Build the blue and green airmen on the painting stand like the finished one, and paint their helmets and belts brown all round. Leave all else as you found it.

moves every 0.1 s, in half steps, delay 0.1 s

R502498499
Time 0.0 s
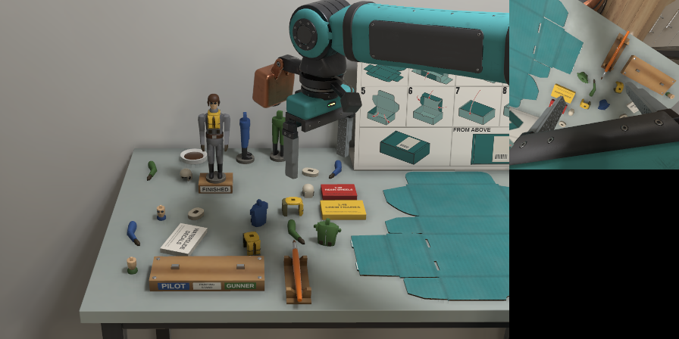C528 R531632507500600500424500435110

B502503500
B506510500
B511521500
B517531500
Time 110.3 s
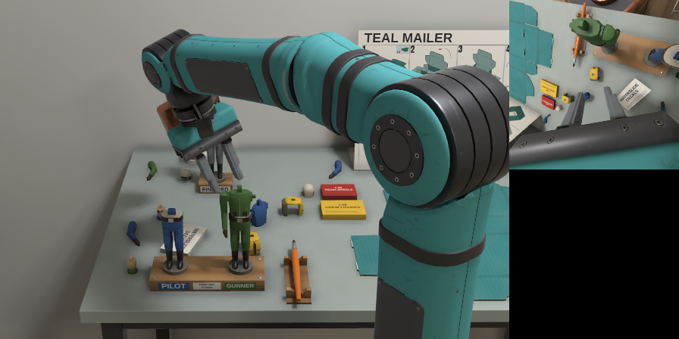C528 R494645514530596499410527466036

R529528545521580529500
R531530546515580527500
R534532549512582526500
R536534551511580522500
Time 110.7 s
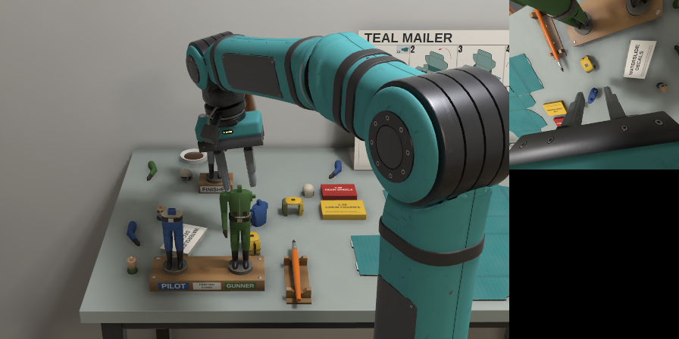C528 R500651523511599499402511519036

R538534552507578519500
R535532547505564514500
R529526539502548509500
R520516524501528504500
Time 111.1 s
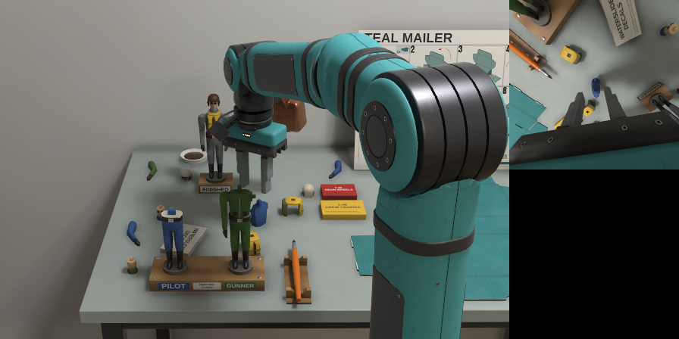C528 R506658532501600499419501559036

R509504511501514502500
R504498501502504501500
hold
hold
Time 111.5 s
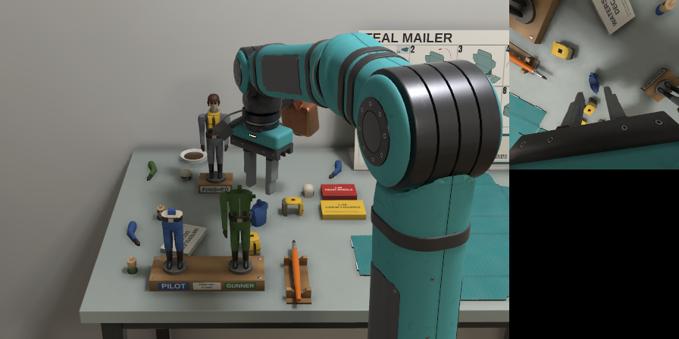C528 R507658534500600500423500564036

R499498498
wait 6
R499496498
hold
hold
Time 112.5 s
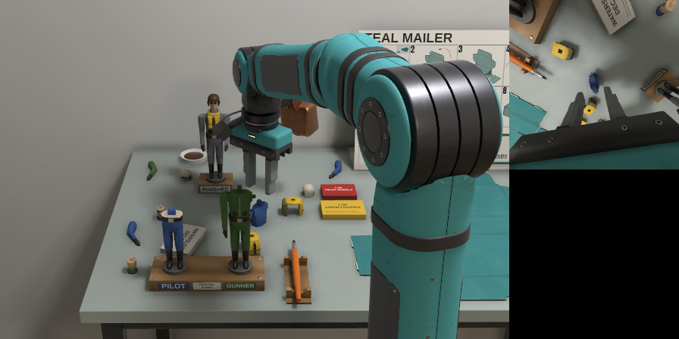C528 R507658534500600500423500564036

hold
R499520496
R497542495
R497558495
R499556498
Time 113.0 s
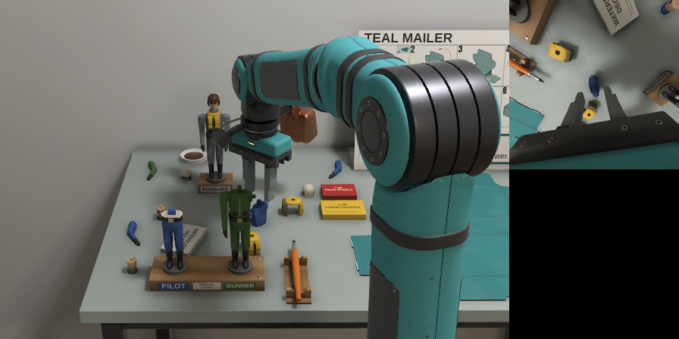C528 R507665533500600500423500564036

R501544498
R501530498
R501514498
hold
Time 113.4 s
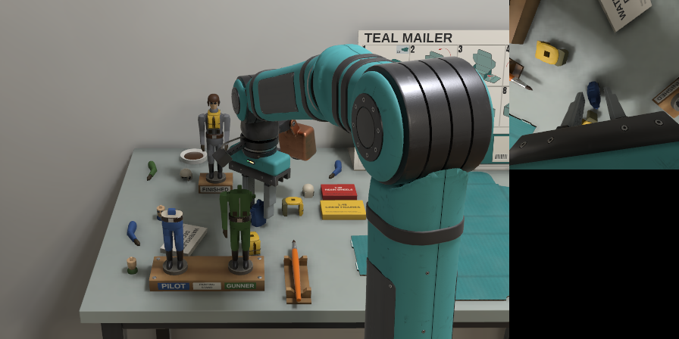C528 R507672533500600500423500564036

hold
R499496498500500500464
hold
hold
